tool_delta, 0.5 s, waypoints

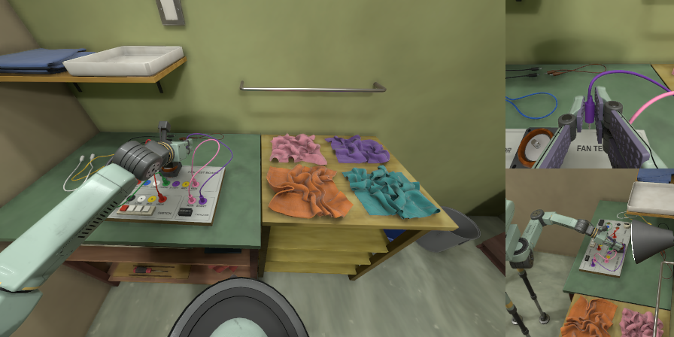R -242 358 501, 4 46 89, 100 0 -5, 13. Base. Camera 513, 0 69 73, 100 0 0

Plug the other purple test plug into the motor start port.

R412450469500508500498 B500500500
